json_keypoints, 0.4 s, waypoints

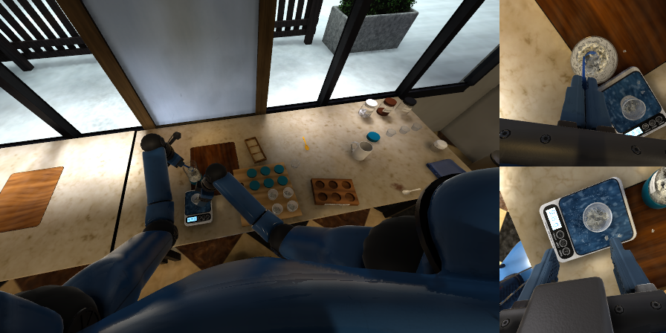R 460 139 159, 7 41 -91, 98 -17 0, 66. L 629 227 204, 25 -11 -96, -71 -69 -10, 6. Base. Head -10 57. Camera 99 -12 922, 53 -10 -84, -18 -98 0
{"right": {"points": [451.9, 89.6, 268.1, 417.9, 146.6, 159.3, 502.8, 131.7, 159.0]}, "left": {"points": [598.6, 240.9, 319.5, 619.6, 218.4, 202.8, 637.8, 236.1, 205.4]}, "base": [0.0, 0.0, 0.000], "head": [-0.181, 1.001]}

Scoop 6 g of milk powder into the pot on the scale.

{"right": {"points": [451.9, 89.6, 268.0, 418.0, 146.6, 159.2, 502.8, 131.7, 159.0]}, "left": {"points": [572.0, 270.3, 327.2, 610.1, 232.7, 219.3, 624.1, 246.9, 221.2]}, "head": [-0.181, 1.000]}
